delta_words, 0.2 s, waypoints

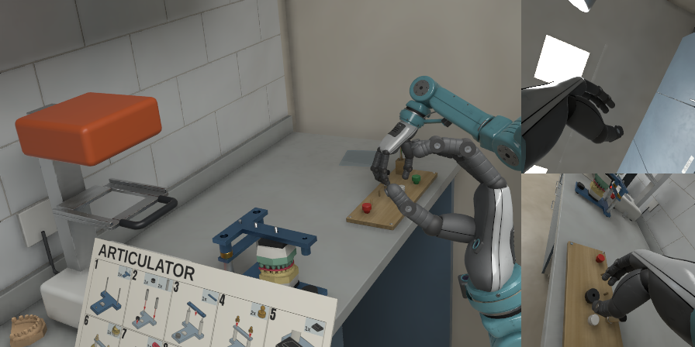R 269 631 1406, 0 100 0, -94 0 -35, 41, tips 15 19 124, 24 75 125, 6 75 125. L 128 257 579, -83 -52 18, -53 84 -1, 36, tips 15 -21 124, 24 -72 126, 6 -72 125. Base. Camera 1600, -4 38 92, 99 11 0

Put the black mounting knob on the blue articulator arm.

R down 11 open 1t500500500i500499500m500499500 L open 1t500500500m500499499 B500500500
